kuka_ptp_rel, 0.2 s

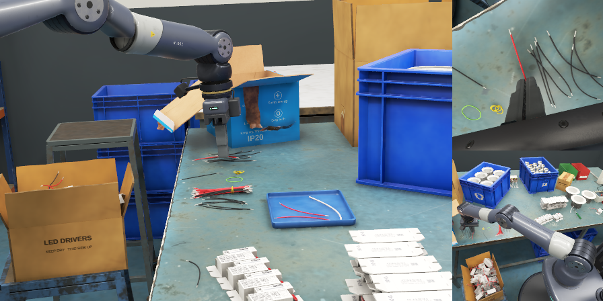R joints 45 91 13 -3 74 54, 544 -497 29, -1 -6 -100, 99 -14 0, 1. Torso joints 538. Camera -830 -512 403, 97 1 -26, -1 -100 -4

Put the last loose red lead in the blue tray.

PTP_REL {A1 0.04, A2 -1.96, A3 1.58, A4 0.01, A5 0.38, A6 -0.06}
GRIP(3.5)
